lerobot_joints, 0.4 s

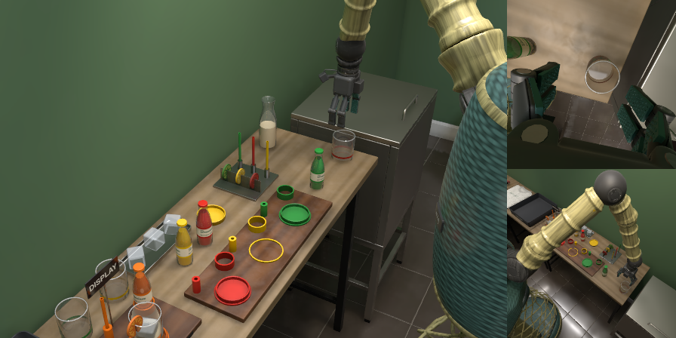R joints 149 36 -55 114 21 -21 -57, 338 -752 1006, 0 0 -100, -42 -91 -1, 92. Torso joints 793. Base. Camera 463 911 1946, 8 -82 -57, -100 -9 0
{"j1.pos": 149.0, "j2.pos": 36.3, "j3.pos": -54.7, "j4.pos": 114.5, "j5.pos": 21.5, "j6.pos": -21.1, "j7.pos": -57.5, "grip.pos": 82, "t1.pos": 792.9, "forward.pos": 0.0, "left.pos": 0.0, "turn_left.pos": 0.0}

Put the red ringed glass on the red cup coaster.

{"j1.pos": 145.7, "j2.pos": 42.8, "j3.pos": -52.5, "j4.pos": 110.8, "j5.pos": 20.3, "j6.pos": -17.5, "j7.pos": -58.0, "grip.pos": 82, "t1.pos": 793.0, "forward.pos": 0.0, "left.pos": 0.0, "turn_left.pos": 0.0}
